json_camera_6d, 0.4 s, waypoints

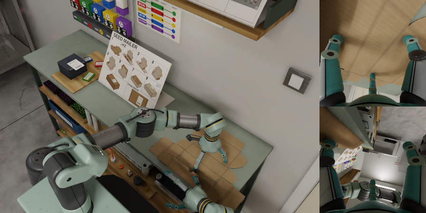R 66 313 1140, -58 -24 78, -82 21 -54, 142, tips 0 -93 141, 71 41 147, -71 41 147. L 211 226 1294, 0 69 73, -29 -69 66, 142, tips 0 82 146, 71 -41 147, -70 -41 147. Base. Camera 1106, 0 -69 -72
{"right": {"position": [0.066, 0.313, 1.140], "rotation": [0.033, 0.949, 0.314, -0.816, 0.208, -0.540], "gripper": 0.142, "thumb": [0.000, -0.093, 0.141], "index": [0.071, 0.041, 0.147], "middle": [-0.071, 0.041, 0.147]}, "left": {"position": [0.211, 0.226, 1.294], "rotation": [-0.956, 0.216, -0.200, -0.294, -0.694, 0.657], "gripper": 0.142, "thumb": [0.000, 0.082, 0.146], "index": [0.071, -0.041, 0.147], "middle": [-0.070, -0.041, 0.147]}, "base": [0.000, 0.000, 0.000]}

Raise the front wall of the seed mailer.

{"right": {"position": [0.061, 0.340, 1.118], "rotation": [0.134, 0.887, 0.442, -0.808, 0.356, -0.469], "gripper": 0.142, "thumb": [0.000, -0.087, 0.145], "index": [0.071, 0.041, 0.147], "middle": [-0.071, 0.041, 0.147]}, "left": {"position": [0.212, 0.218, 1.285], "rotation": [-0.956, 0.229, -0.184, -0.293, -0.705, 0.646], "gripper": 0.142, "thumb": [0.000, 0.081, 0.146], "index": [0.067, -0.040, 0.148], "middle": [-0.070, -0.041, 0.147]}, "base": [0.000, 0.000, 0.000]}
